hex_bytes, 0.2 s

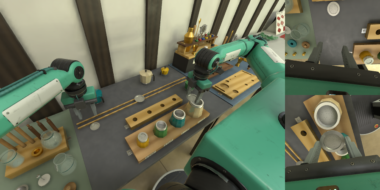R 260 447 480, 0 100 0, 34 0 -94, 60. L -231 420 340, 0 100 -1, 94 0 34, 48. Base. Camera 619, 0 68 74, 100 0 0

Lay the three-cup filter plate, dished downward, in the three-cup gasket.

5BC8B284D8008008008698167D580A800800800900800800800
